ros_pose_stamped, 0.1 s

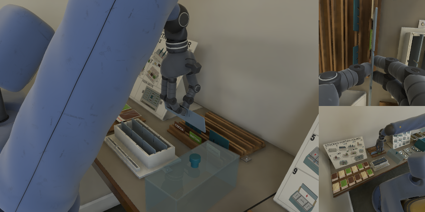R 509 177 117, 11 1 -99, -94 -32 -11, 0, tips 0 -10 175, 15 10 178, -15 10 177. Base. Camera 234 -607 518, 22 87 -44, 97 -25 -1
pose: {position: {x: 0.5086, y: 0.1766, z: 0.1170}, orientation: {x: -0.811, y: 0.582, z: -0.043, w: 0.037}}
gripper: {position: 0.0000}
thumb: {thumb_x: 0.0000, thumb_y: -0.0104, thumb_z: 0.1753}
index: {index_x: 0.0152, index_y: 0.0100, index_z: 0.1776}
middle: {middle_x: -0.0152, middle_y: 0.0100, middle_z: 0.1774}
base: {forward: 0.0000, left: 0.0000, turn_left: 0.000}

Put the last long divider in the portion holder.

pose: {position: {x: 0.4565, y: 0.1737, z: 0.1166}, orientation: {x: -0.813, y: 0.582, z: -0.028, w: 0.003}}
thumb: {thumb_x: 0.0000, thumb_y: 0.0015, thumb_z: 0.1699}
index: {index_x: 0.0152, index_y: 0.0004, index_z: 0.1733}
middle: {middle_x: -0.0152, middle_y: 0.0007, middle_z: 0.1732}
